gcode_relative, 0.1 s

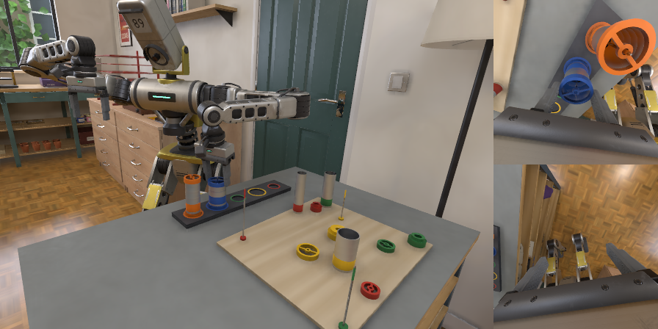R 311 -140 263, 0 0 -100, 0 -100 0, 110. L 306 310 102, -17 4 -99, -22 -98 0, 58. Base. Camera 1043 619 427, -91 -27 -32, -30 95 4

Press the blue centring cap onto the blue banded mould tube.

T2 G91 G1 X0.0 Y0.2 Z1.1 A0.0 B0.0 C0.0 S76.3
